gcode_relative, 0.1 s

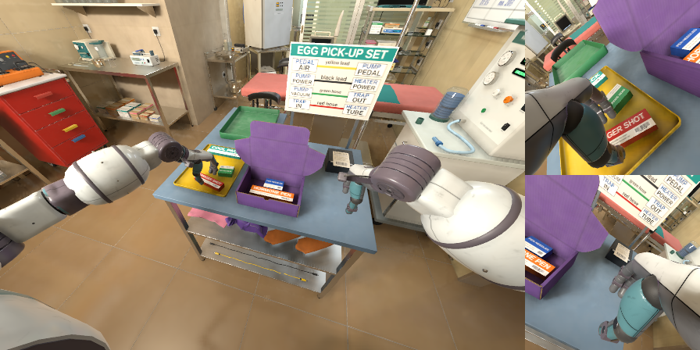R 618 -142 178, 0 0 -100, 100 0 0, 60, tips 22 18 153, 30 98 155, 6 98 155. L 695 431 52, -1 -1 -100, -97 24 1, 56, tips 21 -20 153, 30 -96 155, 5 -96 155. Base. Head 16 44. Camera 190 23 636, 69 20 -69, 28 -96 0

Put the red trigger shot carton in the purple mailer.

T1 G91 G1 X0.0 Y0.0 Z0.0 A0.0 B0.0 C0.0 S60.6
T2 G91 G1 X0.7 Y0.0 Z-4.8 A0.0 B0.0 C0.0 S56.0
